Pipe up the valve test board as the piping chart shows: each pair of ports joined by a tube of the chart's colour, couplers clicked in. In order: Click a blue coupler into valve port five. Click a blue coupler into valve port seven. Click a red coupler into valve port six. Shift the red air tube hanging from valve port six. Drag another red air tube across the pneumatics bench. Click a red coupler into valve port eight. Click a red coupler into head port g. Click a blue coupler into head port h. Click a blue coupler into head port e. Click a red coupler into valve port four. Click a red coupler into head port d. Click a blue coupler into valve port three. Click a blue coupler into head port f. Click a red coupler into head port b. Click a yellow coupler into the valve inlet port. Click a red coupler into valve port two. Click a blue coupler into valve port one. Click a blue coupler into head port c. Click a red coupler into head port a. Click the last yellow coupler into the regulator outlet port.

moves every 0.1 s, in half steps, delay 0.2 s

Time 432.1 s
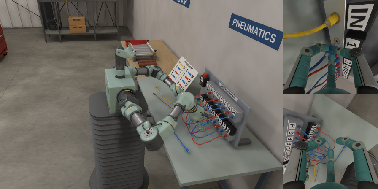C531 R592696497560579515423561482032t500476646i521512647m480512647e512674440 L624755630583555491552429547009t500510642i513495644m487495644e528702683

hold
hold
hold
hold
hold
Lt500499500
Lt500499500
Lt501500500m518502491
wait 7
L504498501i481502490
L511498503
L517498505
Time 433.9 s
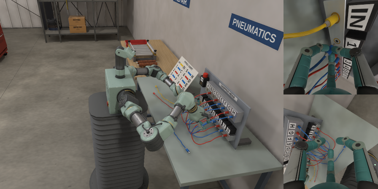C531 R592696497560579515423561482032t500476646i521512647m480512647e512674440 L624755630583555491552429547009t500510642i513495644m487495644e528702683

L517496505
L513496504
L511496503
hold
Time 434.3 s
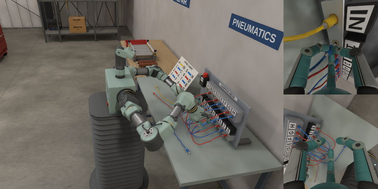C531 R592696497560579515423561482032t500476646i521512647m480512647e512674440 L627755630583555491552429547009t500510642i513495644m487495644e529701682

L505496504
hold
Li482503490
L501498502
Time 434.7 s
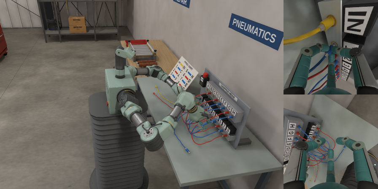C531 R592696497560579515423561482032t500476646i521512647m480512647e512674440 L628755631583555491552429547009t500510642i513494644m487495644e529701681

hold
hold
hold
L501498502t500496498i476506486m523505486
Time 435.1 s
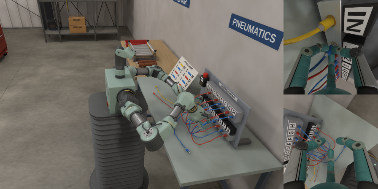C531 R592696497560579515423561482032t500476646i521512647m480512647e512674440 L629755631583555491552429547009t500510642i513494644m488495644e529701681

L507498504t500494497i475507484m524506484
L511498505
L515496507t500496498
L515498505m524506485
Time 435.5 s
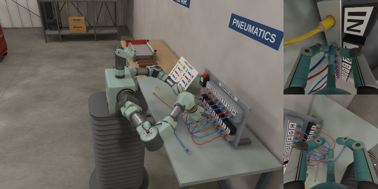C531 R592696497560579515423561482032t500476646i521512647m480512647e512674440 L629755631583555491552429547008t500509641i513494644m488495643e530701681

L517498505
L519498506i475508484
L523498507i476507485
L521498506t500497499
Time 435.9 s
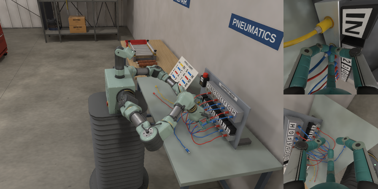C531 R592696497560579515423561482032t500476646i521512647m480512647e512674440 L631755631583555491552429547008t500508641i513494643m488495643e530700679

L517498505
L513500506t500494496i479511487m520510487
L507500504t500494496
L503500503
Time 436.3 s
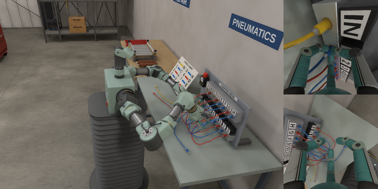C531 R592696497560579515423561482032t500476646i521512647m480512647e512674440 L632755631583555491552429547008t500507641i513493643m488495643e531700679

L494500500t500496498i479507488m520506488
L488500498i480507488m519507488
L484500497
L484500497
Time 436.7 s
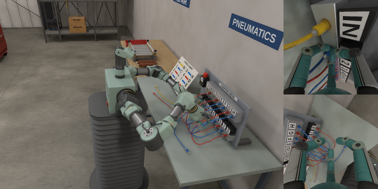C531 R593696497559579515423561482032t500476646i521512647m480512647e512674440 L632755632583555491552429547005t500506639i513498643m488498643e531700679

Li480506488
hold
Lm520505488
hold
